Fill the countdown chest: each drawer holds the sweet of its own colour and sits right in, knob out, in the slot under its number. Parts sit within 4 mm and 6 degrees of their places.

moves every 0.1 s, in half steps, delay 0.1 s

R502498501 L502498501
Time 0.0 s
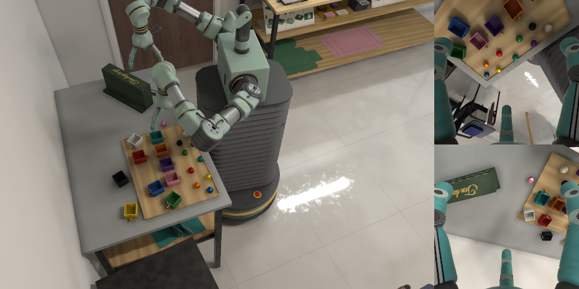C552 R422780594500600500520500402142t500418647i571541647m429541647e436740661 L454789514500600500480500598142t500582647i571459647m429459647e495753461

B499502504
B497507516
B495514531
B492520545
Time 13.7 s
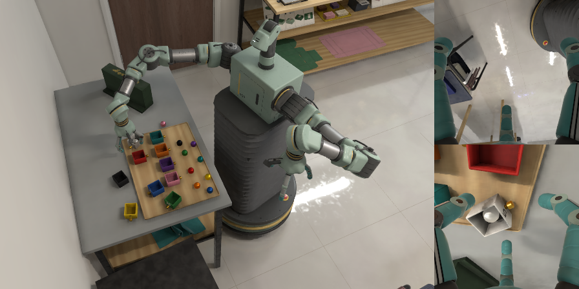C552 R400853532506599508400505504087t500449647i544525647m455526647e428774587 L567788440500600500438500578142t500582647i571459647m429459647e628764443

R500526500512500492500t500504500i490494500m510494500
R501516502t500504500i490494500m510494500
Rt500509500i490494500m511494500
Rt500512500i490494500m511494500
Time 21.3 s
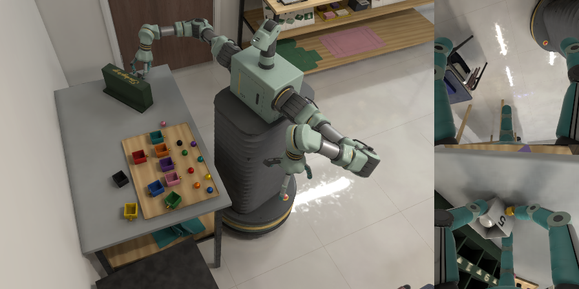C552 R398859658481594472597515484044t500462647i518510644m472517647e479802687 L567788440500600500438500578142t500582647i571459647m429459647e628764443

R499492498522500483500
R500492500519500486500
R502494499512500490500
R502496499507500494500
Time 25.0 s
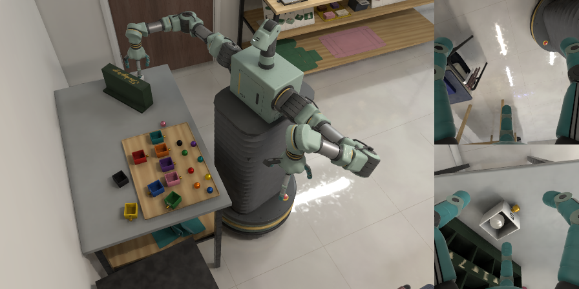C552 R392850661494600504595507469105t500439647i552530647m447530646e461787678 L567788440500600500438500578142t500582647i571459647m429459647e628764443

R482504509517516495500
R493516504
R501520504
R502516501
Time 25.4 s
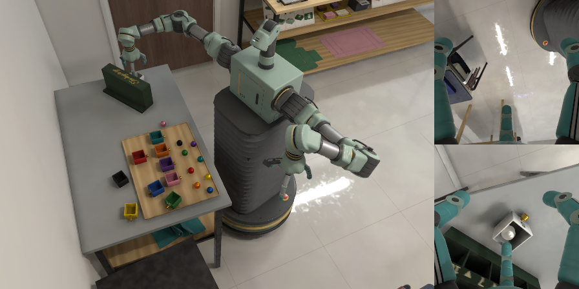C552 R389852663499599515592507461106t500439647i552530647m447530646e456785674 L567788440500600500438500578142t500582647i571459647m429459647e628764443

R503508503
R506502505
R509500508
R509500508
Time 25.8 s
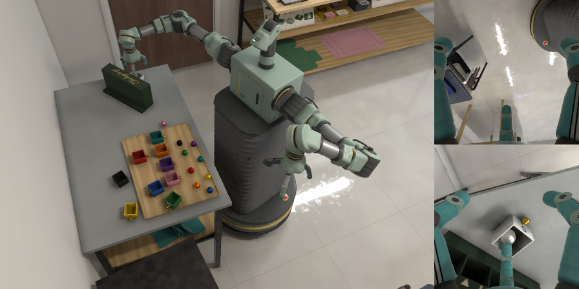C552 R389853663498599515592507461106t500439647i552530647m447531646e457785674 L567788440500600500438500578142t500582647i571459647m429459647e628764443

R509500510
R509500510
R507498508
R504496505m502501501
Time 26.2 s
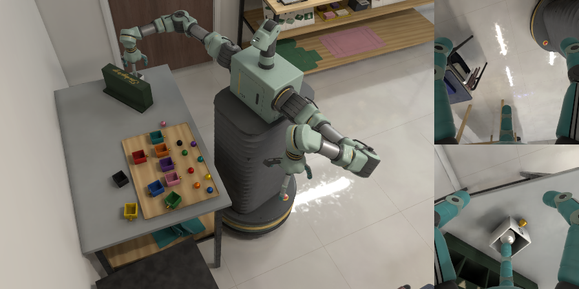C552 R390854664498599514592507461106t500439647i552530647m446530646e458786676 L567788440500600500438500578142t500582647i571459647m429459647e628764443

R502486501
R504476499500498500500
R517474487492484500500
R531482476483468499500m500499500
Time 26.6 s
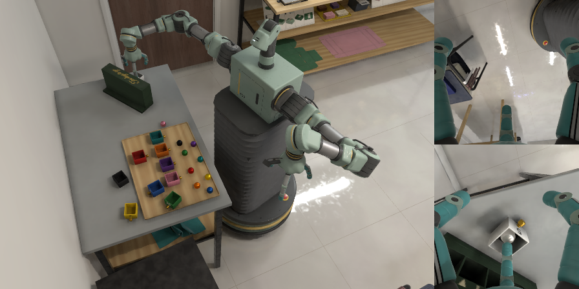C552 R390851665498599514592507462106t500439647i552530647m448531647e459786677 L567788440500600500438500578142t500582647i571459647m429459647e628764443

R541494469477454499500e537522527
R540502467474454497500e531522522
R529504477480468497500e520518513
hold
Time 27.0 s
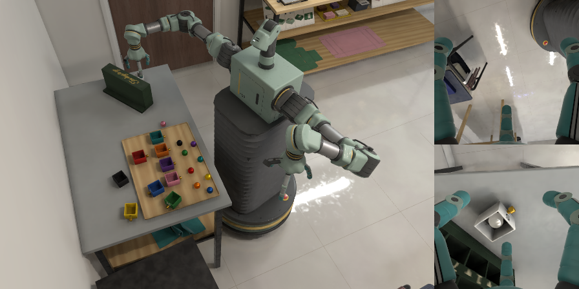C552 R397851659498600500599502486106t500439647i552530647m447531647e465790681 L567788440500600500438500578142t500582647i571459647m429459647e628764443

hold
hold
R502498501
hold
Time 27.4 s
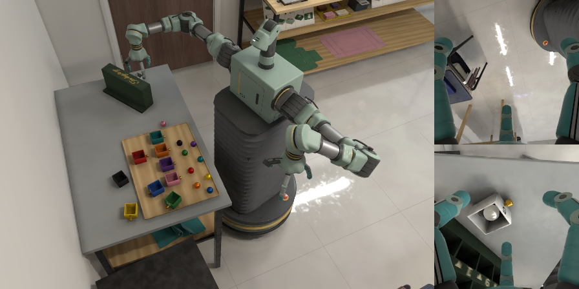C552 R398851658498600497599501490106t500439647i552530647m447530647e466790681 L567788440500600500438500578142t500582647i571459647m429459647e628764443

hold
R503516503493500506500t500508500i493496500m506496500
R506532505487498512500t500512500i490494500m509494500
R506538505483498513500t500511500i490494500m510494500
R505530503484500511500t500507500i490494500m510495500
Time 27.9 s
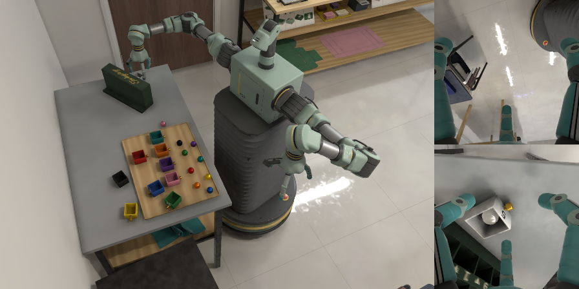C552 R398856659493599491599506490086t500449647i544525647m455526647e469793683 L567788440500600500438500578142t500582647i571459647m429459647e628764443

R502518501490500507500i490494500m510495500
Rt500503500i490494500m510494500
R502500499497500503500t500510500i489494500m511494500
R502498499t500512500i489494500m511494500
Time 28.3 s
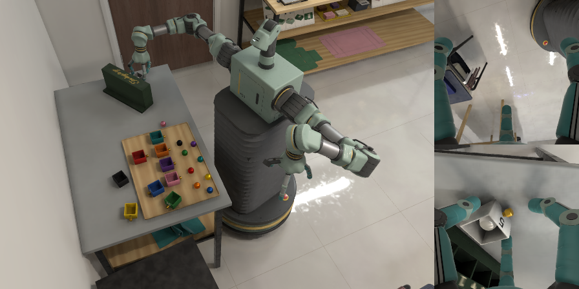C552 R398859658490599486599508490064t500455647i532519647m467519647e472795684 L567788440500600500438500578142t500582647i571459647m429459647e628764443

Rt500512500i495497500m505497500
Rt500509500i495497500
Rt500502499i497498498m505496498
Rt500504498i493496497m511492496
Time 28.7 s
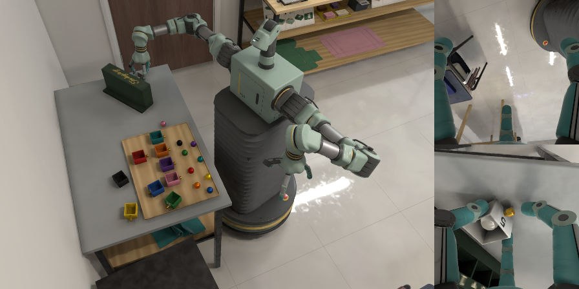C552 R398859658490598486599509490051t500464647i525515647m470519647e472795684 L567788440500600500438500578142t500582647i571459647m429459647e628764443

Ri494496497m511491496
R500494500t500508498i494496498
R497474503t500509498
R485450506i498499500m505491498
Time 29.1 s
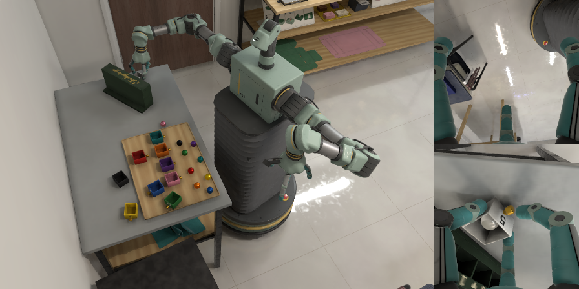C552 R398858659490598486599509489044t500462647i518510644m475518646e472795684 L567788440500600500438500578142t500582647i571459647m429459647e628764443

R461424516497502503500
R438410522495502504500
R421412515493502504500m505489497
R416424500495502504500
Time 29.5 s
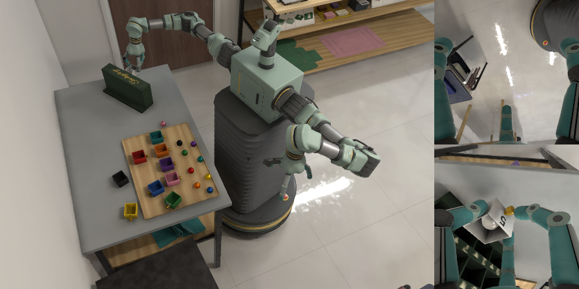C552 R388844662488598483599510488043t500463647i518510644m474518647e465788681 L567788440500600500438500578142t500582647i571459647m429459647e628764443

R432450482
R454474472
R479490477
hold
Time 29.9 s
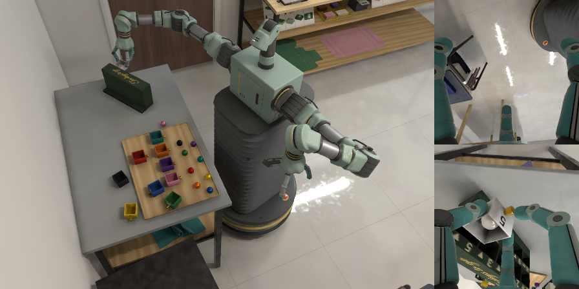C552 R378838658487598482599510488044t500463647i518510644m474518647e455783673 L567788440500600500438500578142t500582647i571459647m429459647e628764443

R501496498498500501500
hold
hold
R501496496502504501500
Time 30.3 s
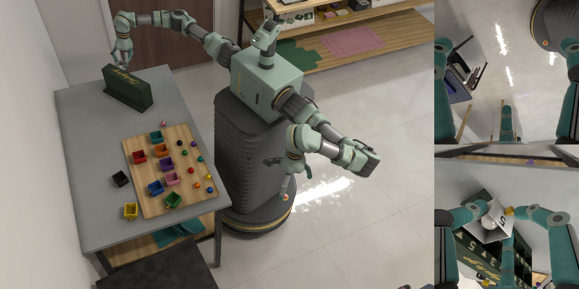C552 R377838657487597481599510487044t500463647i518510644m474518647e455783673 L567788440500600500438500578142t500582647i571459647m429459647e628764443

R498496492504506501500
R497496490502506501500m505489497
R495496489
R494498487500502500500
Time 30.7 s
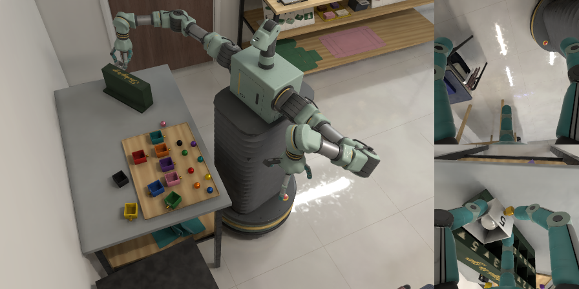C552 R377838656486598483598511485044t500463647i518510644m473518647e455782673 L567788440500600500438500578142t500582647i571459647m429459647e628764443

R492498486
R494498485495500504500
R494498487488500510500
R495498489483500513500
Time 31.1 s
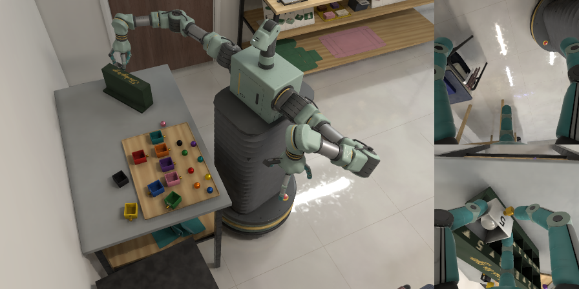C552 R375838653484597481598512484044t500463647i518510644m473517647e454782672 L567788440500600500438500578142t500582647i571459647m429459647e628764443

R495500489483500513500
R495500489483500513500
R495502489483500513500
R495500489485500513500
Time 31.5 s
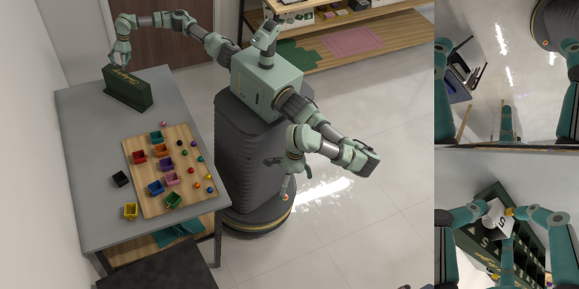C552 R373839651477593471597518482044t500463647i518510644m473517647e457784675 L567788440500600500438500578142t500582647i571459647m429459647e628764443

R497498490488500510500
R498496492493500506500
hold
R499496496499500502500
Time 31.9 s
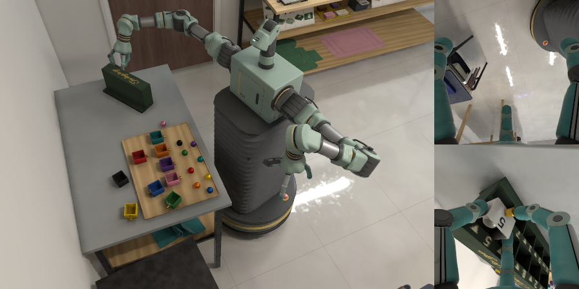C552 R372839649473590466596521481044t500463647i518510644m473517647e458785676 L567788440500600500438500578142t500582647i571459647m429459647e628764443

hold
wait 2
R504496501t500504499m503495499
Rt500501500m501500500
Rt500499500i501501500m499501500
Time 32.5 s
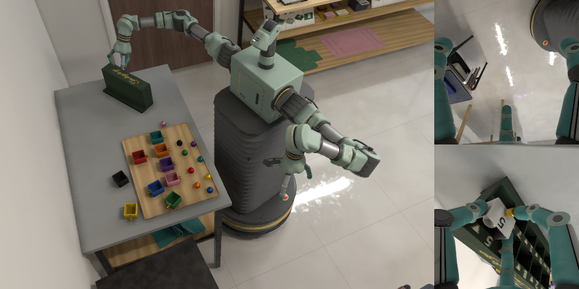C552 R372839649473590465596522481044t500462647i518510644m473518647e458785676 L567788440500600500438500578142t500582647i571459647m429459647e628764443

R503496503t500497500i503502500m498501500
R504496505502496499500t500496500i504502500m496501500
R507496508502492499500t500493500i512507502m492503500
R511494517505486496500t500496500i514508502
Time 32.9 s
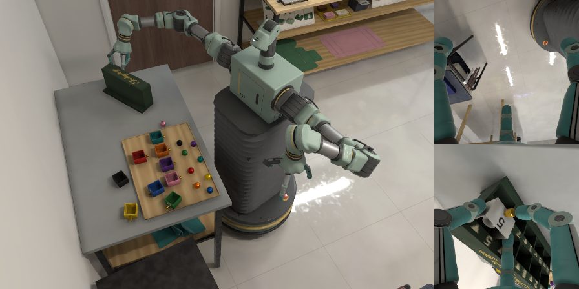C552 R372839650473590466596522482052t500459647i521512644m470519647e458785676 L567788440500600500438500578142t500582647i571459647m429459647e628764443

R516494527507482496500t500500499i513507502m495502500
R518494532509480495500t500503500i508505501m498500500
R519496530507480496500t500502500
R523496520505480496500
